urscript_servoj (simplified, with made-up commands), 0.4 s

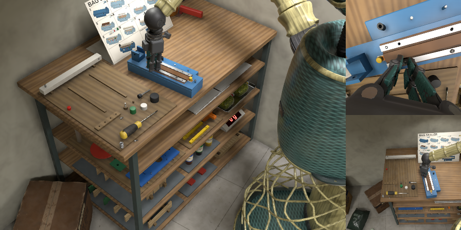R joints 145 47 16 115 -66 -52 13, 659 -390 81, 5 2 -100, -40 92 0, 15. Torso joints 578. Base. Camera 601 1130 1276, -1 -71 -70, -100 1 0
servoj([2.5331, 0.8276, 0.2717, 2.0004, -1.1534, -0.8996, 0.2236])
rq_move(222)
set_torso([0.578])
set_base([0.000, 0.000, 0.0000])

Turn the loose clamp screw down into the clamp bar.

servoj([2.4785, 0.9309, 0.3922, 1.9957, -1.1983, -1.0142, -0.6102])
set_base([0.000, 0.000, -0.0001])
